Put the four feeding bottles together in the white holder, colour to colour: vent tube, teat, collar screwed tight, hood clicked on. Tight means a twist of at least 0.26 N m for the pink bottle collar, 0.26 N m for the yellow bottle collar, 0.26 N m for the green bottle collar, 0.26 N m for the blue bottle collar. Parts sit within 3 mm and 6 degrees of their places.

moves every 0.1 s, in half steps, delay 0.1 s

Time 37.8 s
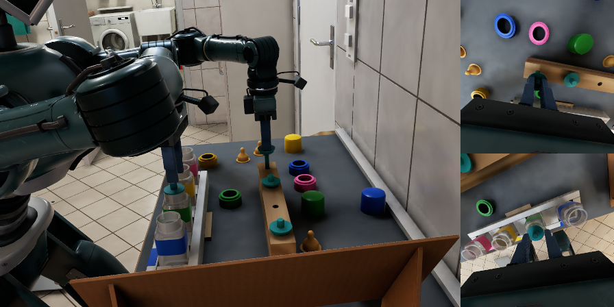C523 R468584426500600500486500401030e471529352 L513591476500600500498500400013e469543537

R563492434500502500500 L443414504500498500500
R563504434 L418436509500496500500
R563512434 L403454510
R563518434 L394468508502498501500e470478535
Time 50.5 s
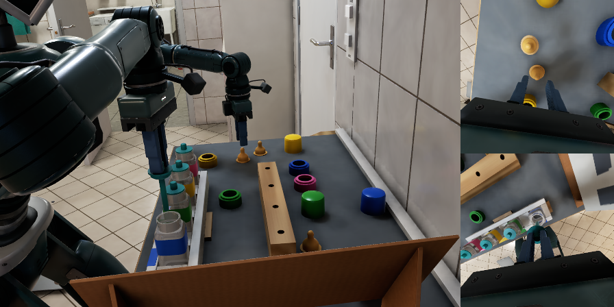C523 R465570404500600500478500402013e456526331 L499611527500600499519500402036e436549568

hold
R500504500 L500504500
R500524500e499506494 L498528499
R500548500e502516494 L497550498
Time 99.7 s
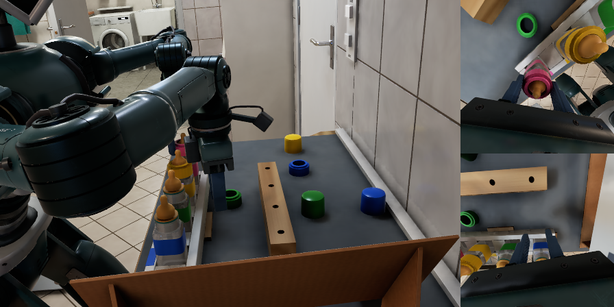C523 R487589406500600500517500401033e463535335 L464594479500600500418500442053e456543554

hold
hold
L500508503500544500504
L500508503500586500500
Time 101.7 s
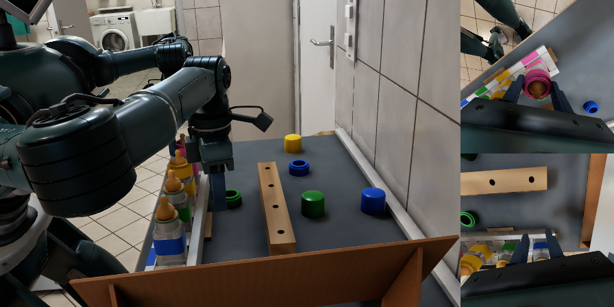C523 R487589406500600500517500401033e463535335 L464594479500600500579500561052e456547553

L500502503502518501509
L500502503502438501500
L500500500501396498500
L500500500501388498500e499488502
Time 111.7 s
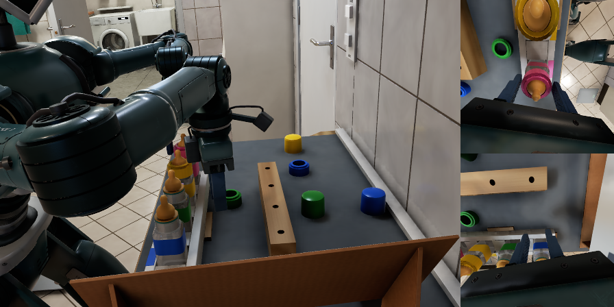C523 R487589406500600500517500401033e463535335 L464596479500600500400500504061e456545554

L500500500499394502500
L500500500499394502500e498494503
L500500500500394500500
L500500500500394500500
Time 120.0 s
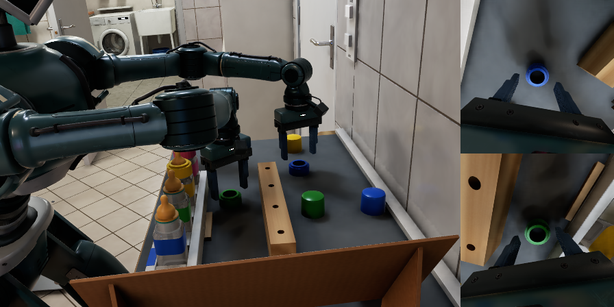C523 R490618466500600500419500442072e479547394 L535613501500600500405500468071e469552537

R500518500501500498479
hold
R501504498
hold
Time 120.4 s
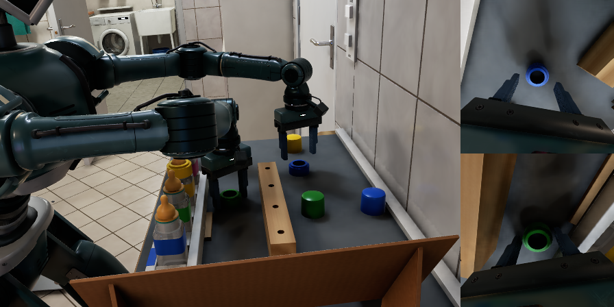C523 R490623466500600500419500442061e479549394 L535613501500600500405500468071e469552537

hold
R500500500500500500497
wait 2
R500478500500492500500
R500452500500482500500
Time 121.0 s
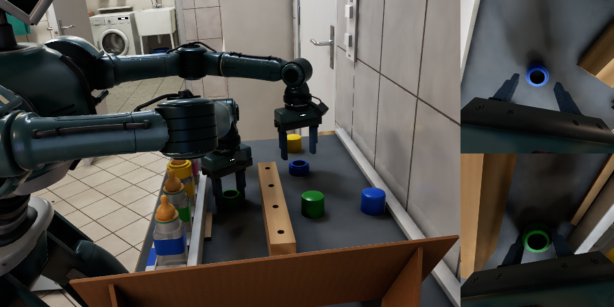C523 R490623466500600500419500442051e479549394 L535613501500600500405500468071e469552537

R500424500500472500500
R498408499499468502500
R495400494500464500500
R490402483500464500500
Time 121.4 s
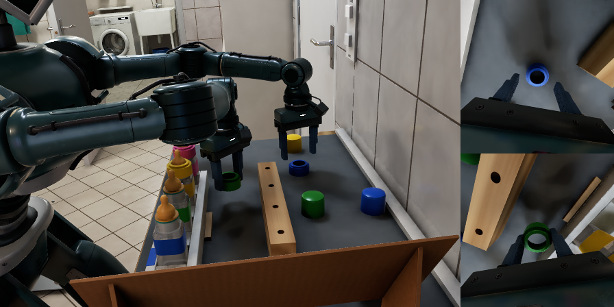C523 R490606466500600500433500426051e479539391 L535613501500600500405500468071e469552537

R480408469500464500500
R469418457499464502500
R459430444499464502500
R453442435499464502500
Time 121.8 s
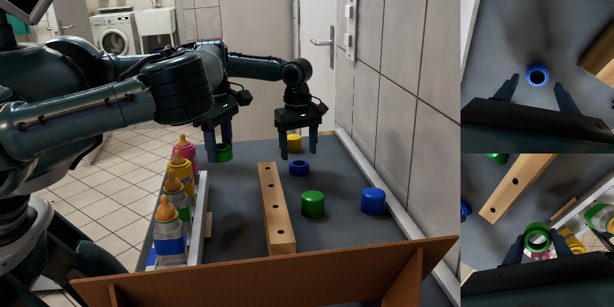C523 R485587458500600500455500411051e478530382 L535613501500600500405500468071e469552537

R449454427500464500500
R446466423500464500500
R444476419499466502500e480488420
R444488419499466502500e476494422
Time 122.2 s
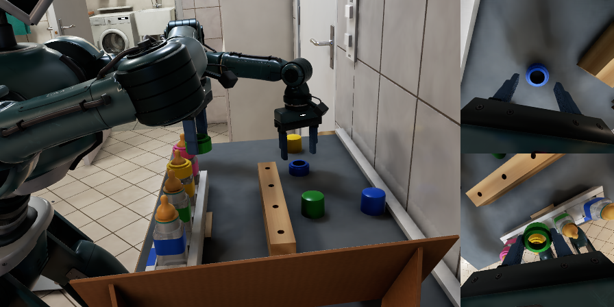C523 R476578445501600501477501403051e476527369 L535613501500600500405500468071e469552537

R452502432499470502500
R464512450499476502500
R480512473
hold
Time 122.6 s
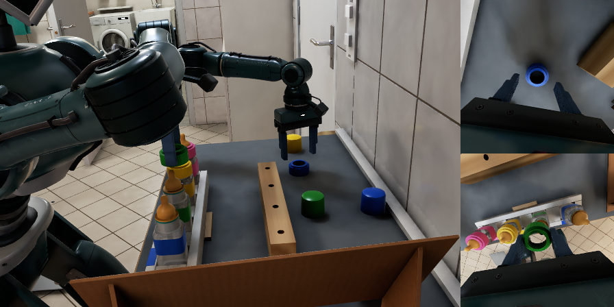C523 R465578429500600500500500400051e472528354 L535613501500600500405500468071e469552537

hold
R500500500
R500504500
R499526502
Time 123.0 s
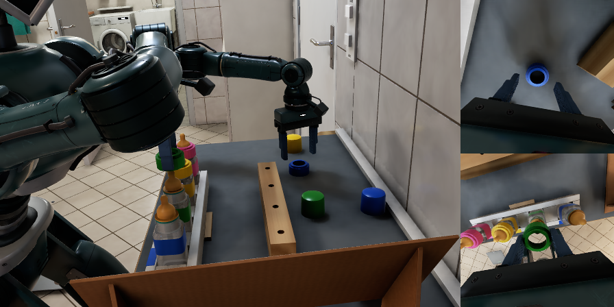C523 R465578429500600500500500400051e472528354 L535613501500600500405500468071e469552537

R496550502
R497562500
R500560500500498500500
R500544500
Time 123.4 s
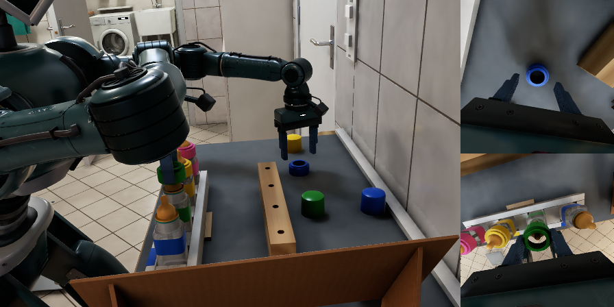C523 R465587429500600500500500400051e473533355 L535613501500600500405500468071e469552537

R500524500
R500510500
R500508500
hold
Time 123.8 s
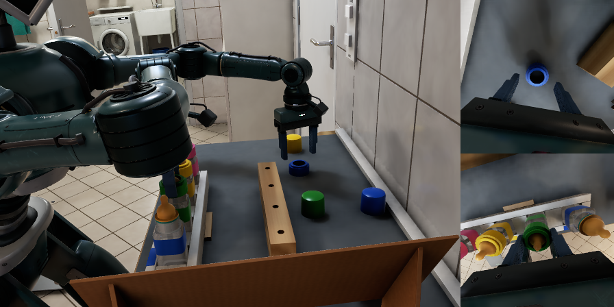C523 R465592429500600500501500400051e474536355 L535613501500600500405500468071e469552537

hold
R500508500500544500494
R500508500500588500500e498488499
R500508500500606500500
R500508500500608500500
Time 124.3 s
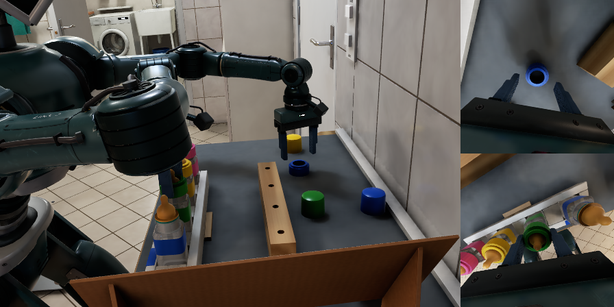C523 R465593429500600500462500407051e474534355 L535613501500600500405500468071e469552537

R500506500500608500500
R500506500500608500500
R500506500500610500500e498488499
R500506500502610501500
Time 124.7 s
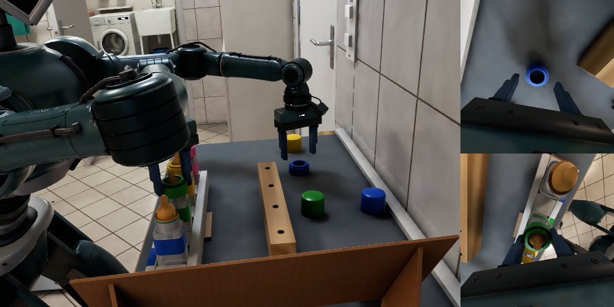C523 R465593429500600500408500461051e473532355 L535613501500600500405500468071e469552537

R500506500500608500500
R500506500500608500500e497484500
R498504499502608501500
R498504499502610501500
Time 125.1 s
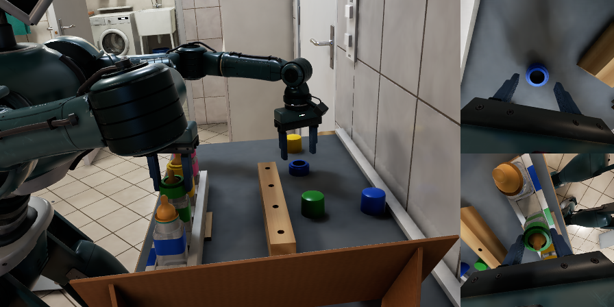C523 R465593429500600500404500528051e473530355 L535613501500600500405500468071e469552537

R498504499500610500500
R499504502500608500500e498482503
R499504502502608501500
R499504502502608501500
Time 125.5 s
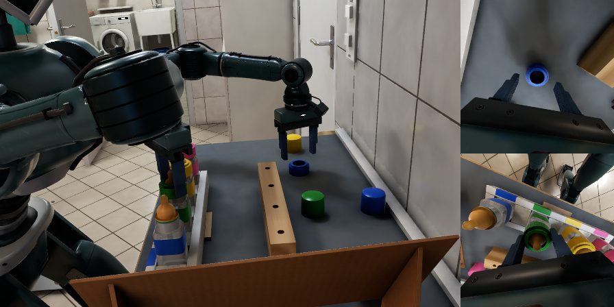C523 R465593429501600500452500588051e472526356 L535613501500600500405500468071e469552537

R499504502502608501500
R499504502502608501500e494480505
R499502502502610501500
R499502502500610500500
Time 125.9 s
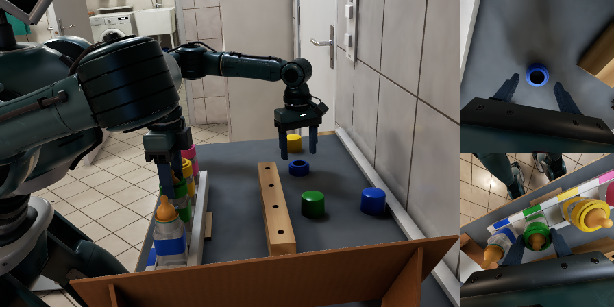C523 R465593429500600500537500593051e471521356 L535613501500600500405500468071e469552537

R499502502500608500500
R500502500502594501511
R500502500502518501500
R500500500500438500500
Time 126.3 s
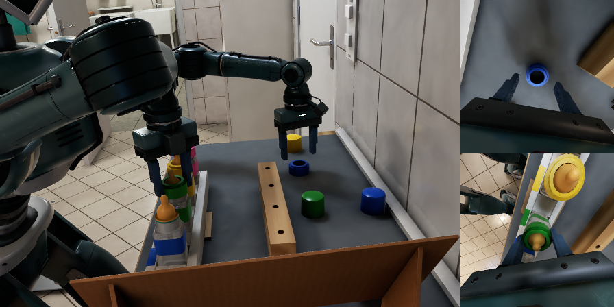C523 R465593429500600500587500549060e470520357 L535613501500600500405500468071e469552537

R500500500500396500500
R500500500500388500500e505516496
R500500500500386500500
R500498500501386498500
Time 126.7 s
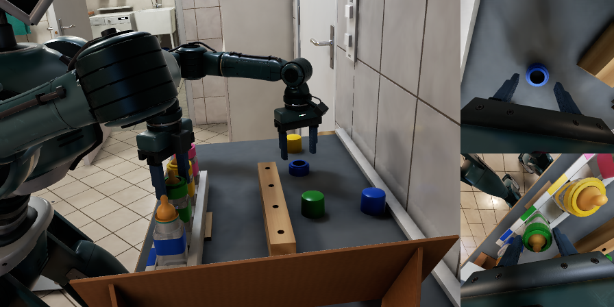C523 R465593429500600500541500591062e471523356 L535613501500600500405500468071e469552537

R500500500500386500500
R500500500500386500500e504514498
R499502502500386500500
R500500500500386500500
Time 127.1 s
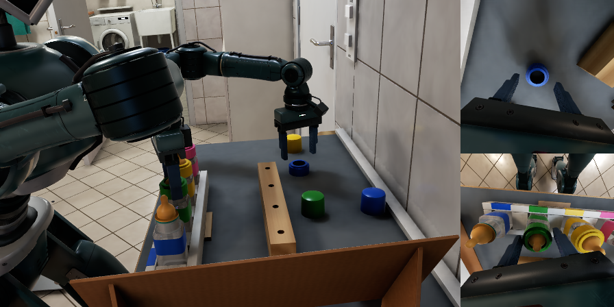C523 R465593429500600500460500592062e472526356 L535613501500600500405500468071e469552537

R500500500500386500500
R500500500500388500500
R500500500500388500500e501510498
R500500500500386500500
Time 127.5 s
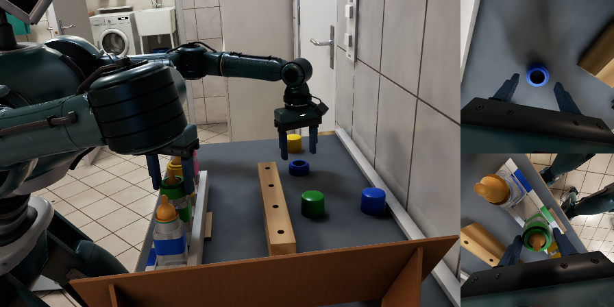C523 R465593429500600500405500533062e473530355 L535613501500600500405500468071e469552537

R500500500500386500500
R500500500500386500500
R500500500500386500500e503514500
R500500500502386501500
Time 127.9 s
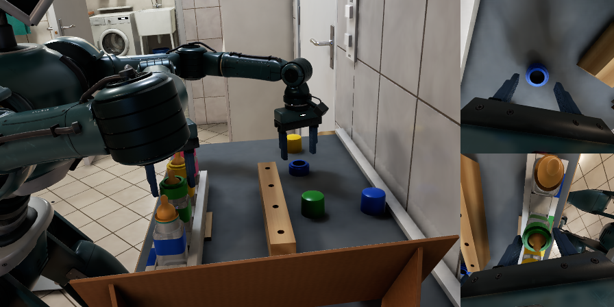C523 R465593429500600500412500452062e473533355 L535613501500600500405500468071e469552537

R500500500500386500500e501508498
R500502500500388500500
R499500502500386500500
R500500500500386500500
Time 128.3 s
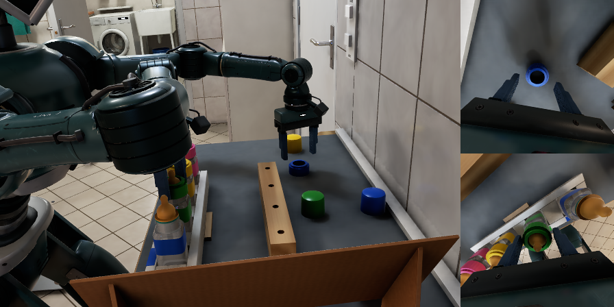C523 R465593429500600500476500403062e474535355 L535613501500600500405500468071e469552537

R501500498500386500500e501510498
R500500500500388500500
R500500500500388500500
R500500500500386500500e501508498
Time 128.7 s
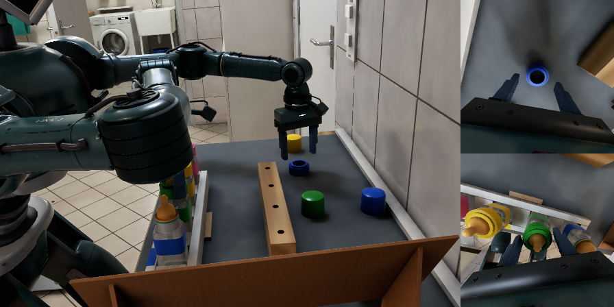C523 R465593429500600500564500423062e474539355 L535613501500600500405500468071e469552537

R500500500500386500500
R500500500500394500500
R500500500500432500500
R500500500501474498500
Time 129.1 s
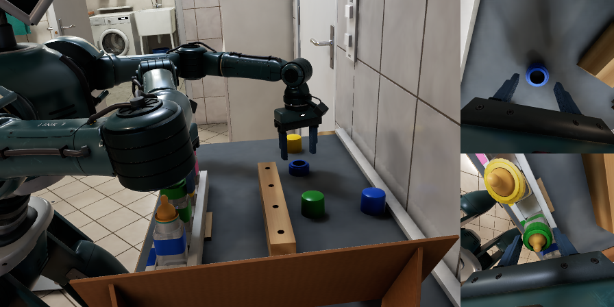C523 R465593429499600500599501490062e474541355 L535613501500600500405500468071e469552537

hold
hold
R500500500500546500486
R500502500499592502500e499484502
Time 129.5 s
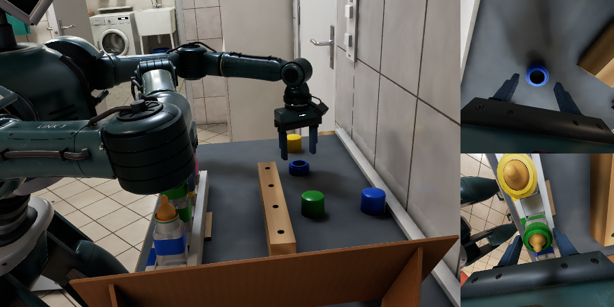C523 R465593429500600501600500495062e474541355 L535613501500600500405500468071e469552537

R500502500499612502500
R499500502500614500500
R500500500500614500493
R500500500500614500500
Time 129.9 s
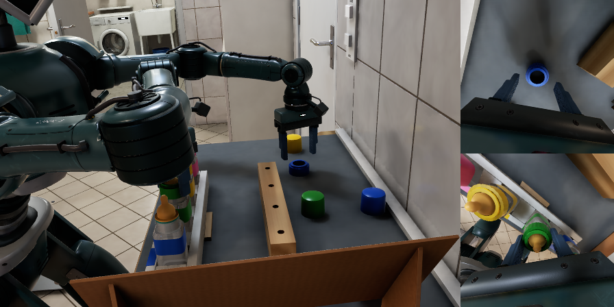C523 R465593429500600500570500429052e474538355 L535613501500600500405500468071e469552537

R500500500500614500500
R498500499500614500500e498488499
R498500499499614502500
R498500499500614503500
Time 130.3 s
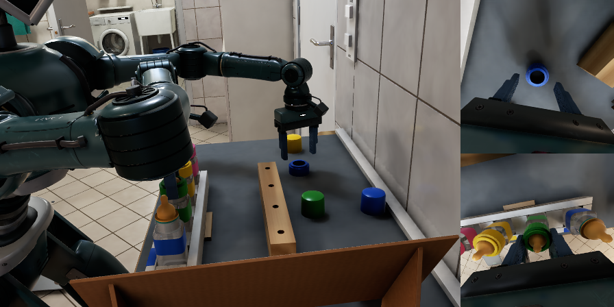C523 R465594429501600500495500400052e474536355 L535613501500600500405500468071e469552537

R497500500500614503500e498486503
R497500500499614502500
R497500500500614503500 L500500500
R497500500500614503500
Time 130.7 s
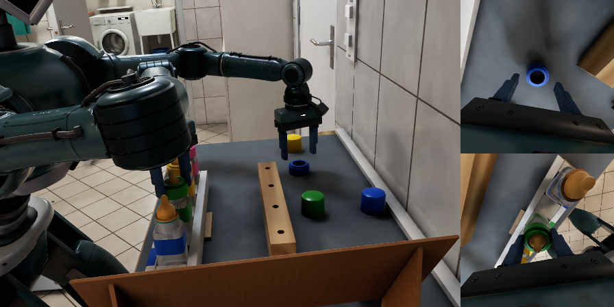C523 R465594429501600500417501445052e473533355 L535613501500600500405500468071e469552537

R497500500500614503500e497484500
R497500500500614503500
R497500500500614503500
R499500502500614503500
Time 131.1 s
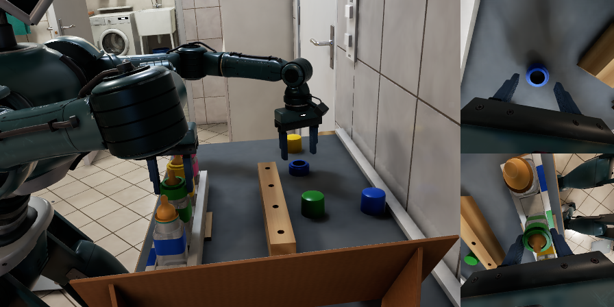C523 R465594429501600500401501514052e473531355 L535613501500600500405500468071e469552537

R499500502502614501500
R499500502502614501500e496482502
R499500502502614501500
R499500502502614501500
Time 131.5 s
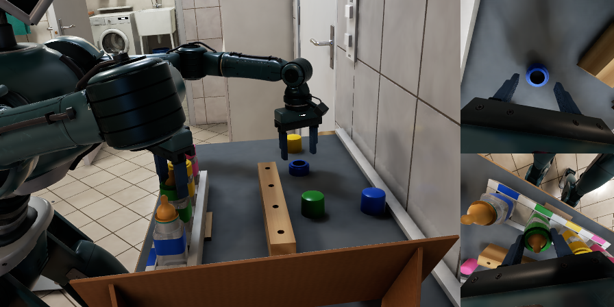C523 R465594429501600500453501588052e472527356 L535613501500600500405500468071e469552537

R499500502502614501500
R499500502502614501500e494482501
R499500502503614500500
R499500502503614500500
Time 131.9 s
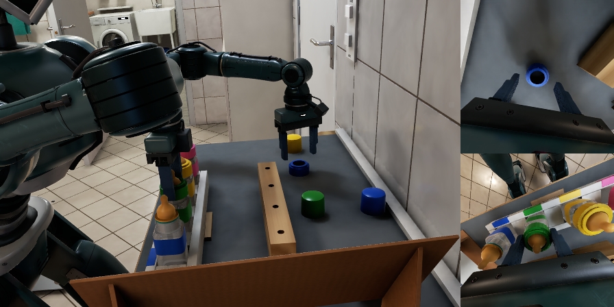C523 R465594429500600499523501597052e472524356 L535613501500600500405500468071e469552537

R499500502502614501500
R499500502502598501510
R499500502500522500500
R500500500500440500500e501506498
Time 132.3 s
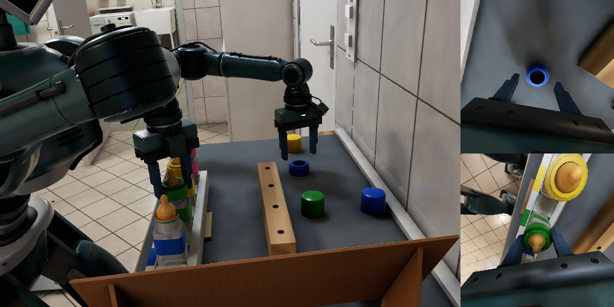C523 R465594429500600500586500552052e471521357 L535613501500600500405500468071e469552537

R501500498502398501500
R501500498502388501500
R500500500501388498500
R500500500501388498500e503514500
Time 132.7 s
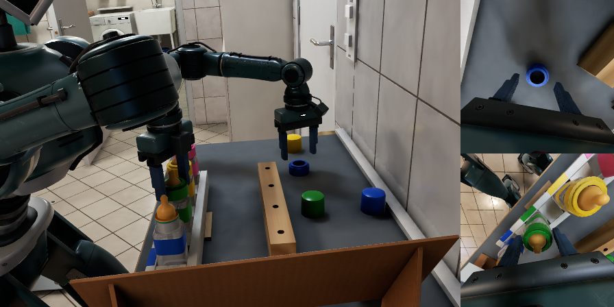C523 R465594429499600500542500591062e471524356 L535613501500600500405500468071e469552537

R500500500500388500500
R502500501500388500500
R500500500500388500500
R500500500500388500500
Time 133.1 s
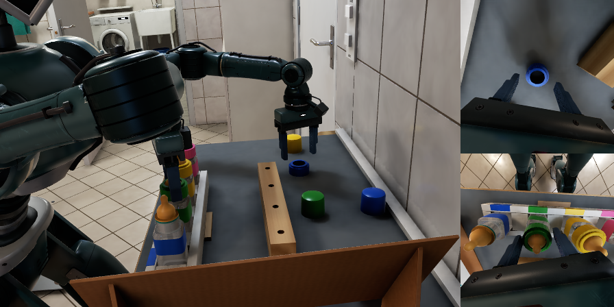C523 R465594429500600500463500593062e472527355 L535613501500600500405500468071e469552537

R500500500500388500500e503510500
R500502500500388500500
R500500500500388500500
R500500500500388500500
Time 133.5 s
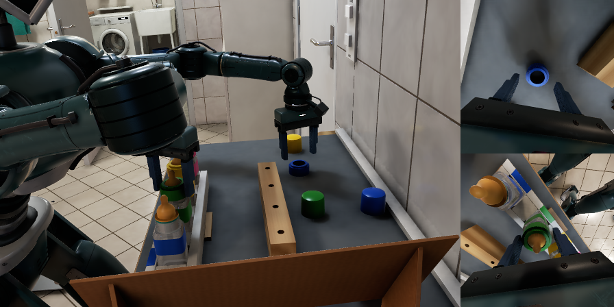C523 R465594429500600500407500536062e473530355 L535613501500600500405500468071e469552537

R500500500500388500500
R500500500500390500500e501508498
R500500500500390500500
R499500502500388500500
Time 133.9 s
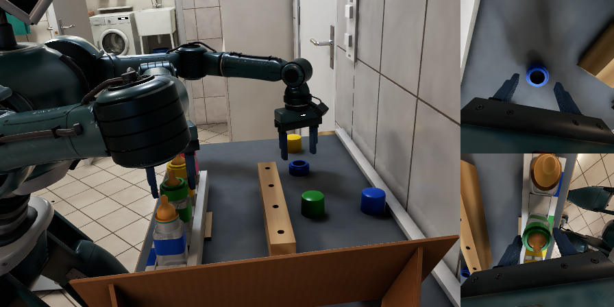C523 R465594429500600500410500457062e474533355 L535613501500600500405500468071e469552537

R499500502500388500500
R500500500500388500500e501508498
R500500500500388500500
R500500500500388500500
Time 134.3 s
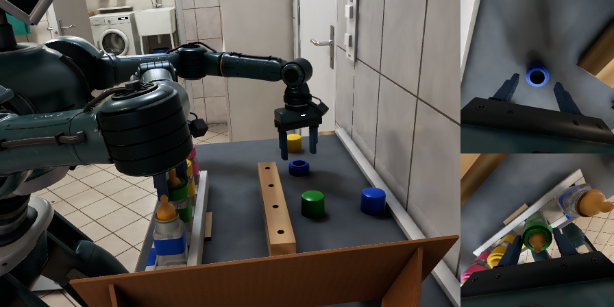C523 R465594429500600500470500405062e474536355 L535613501500600500405500468071e469552537

R500500500500388500500
R500500500500388500500e501508498
R500500500500388500500
R500500500500388500500
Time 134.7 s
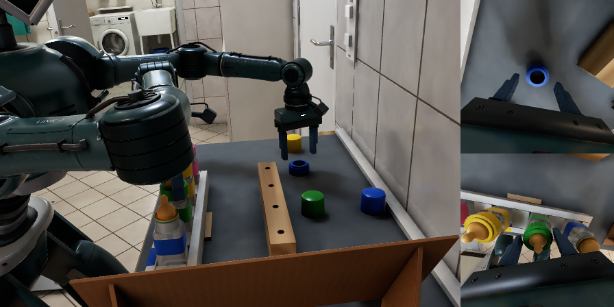C523 R465594429500600500558500418062e474539355 L535613501500600500405500468071e469552537

R500500500500388500500
R500500500500396500500e500502500
R500500500500434500500
hold
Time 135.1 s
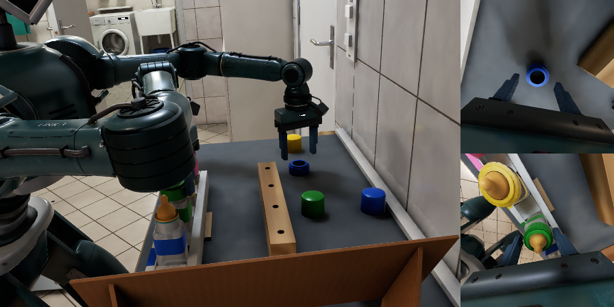C523 R465594429500600500597500475062e474540355 L535613501500600500405500468071e469552537

hold
R500502500500500500500
hold
hold
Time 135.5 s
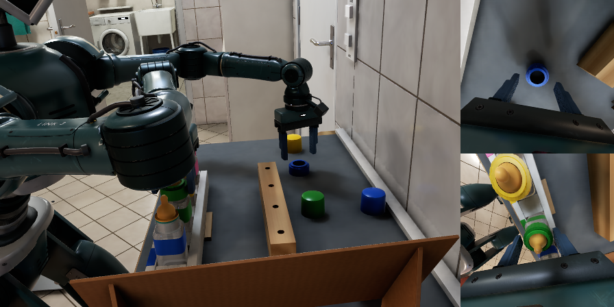C523 R465594429500600500599500485062e474540355 L535613501500600500405500468071e469552537

hold
hold
hold
R498500499
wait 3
R500500500500546500486
